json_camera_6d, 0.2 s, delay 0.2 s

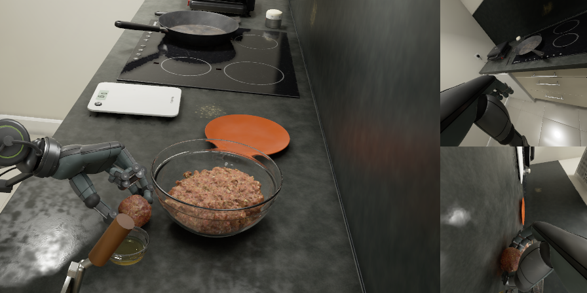R -153 109 931, 67 74 11, 42 -50 76, 50, tips 18 21 148, 28 89 150, 7 89 149, -12 48 79, -26 46 71. L -670 -509 1558, -9 87 49, -74 28 -62, 114, tips 18 13 147, 25 -124 148, 5 -124 149, -15 -125 145, -33 -123 122. Camera 594, 9 -87 -49
{"right": {"position": [-0.153, 0.109, 0.931], "rotation": [-0.618, 0.458, 0.639, 0.419, -0.496, 0.760], "gripper": 0.050, "thumb": [0.018, 0.021, 0.148], "index": [0.028, 0.089, 0.150], "middle": [0.007, 0.089, 0.149], "ring": [-0.012, 0.048, 0.079], "little": [-0.026, 0.046, 0.071]}, "left": {"position": [-0.670, -0.509, 1.558], "rotation": [0.670, 0.415, -0.615, -0.737, 0.276, -0.617], "gripper": 0.114, "thumb": [0.018, 0.013, 0.147], "index": [0.025, -0.124, 0.148], "middle": [0.005, -0.124, 0.149], "ring": [-0.015, -0.125, 0.145], "little": [-0.033, -0.123, 0.122]}}

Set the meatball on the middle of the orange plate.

{"right": {"position": [-0.155, 0.094, 0.942], "rotation": [-0.616, 0.458, 0.641, 0.419, -0.499, 0.759], "gripper": 0.030, "thumb": [0.018, 0.027, 0.147], "index": [0.028, 0.085, 0.149], "middle": [0.007, 0.087, 0.148], "ring": [-0.012, 0.048, 0.074], "little": [-0.024, 0.046, 0.067]}, "left": {"position": [-0.670, -0.509, 1.557], "rotation": [0.670, 0.416, -0.615, -0.737, 0.277, -0.617], "gripper": 0.114, "thumb": [0.018, 0.013, 0.147], "index": [0.025, -0.124, 0.148], "middle": [0.005, -0.124, 0.149], "ring": [-0.015, -0.125, 0.145], "little": [-0.033, -0.123, 0.122]}}
